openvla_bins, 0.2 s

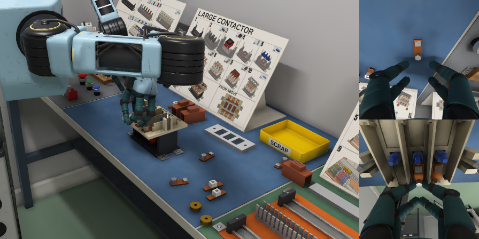R -122 1 1248, -26 92 28, 57 38 -72, 8, tips 18 -12 130, 19 13 130, -19 6 128, -19 -6 128. L -161 -109 1554, 16 73 66, -79 -31 53, 38, tips 19 27 131, 19 -27 131, -19 -27 131, -19 27 131. Base. Camera 681, 3 -88 -47

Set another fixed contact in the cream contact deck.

128 128 128 128 128 128 27 128 125 128 128 131 129 128 131 129 128 125 129 128 128 128 128 128 128 87 128 128 128 128 128 128 128 128 128 128 128 128 128 128 128
